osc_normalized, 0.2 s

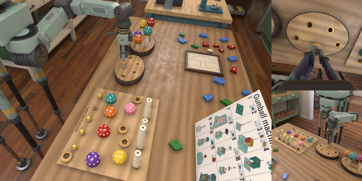R 589 249 108, 0 0 -100, 11 -99 0, 11. Base. Camera 759 -581 689, -7 70 -71, 99 15 5

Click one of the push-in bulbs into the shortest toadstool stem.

[0.000, 0.000, 0.000, 0.000, 0.000, 0.000, 0.56, 0.000, 0.000, 0.000]
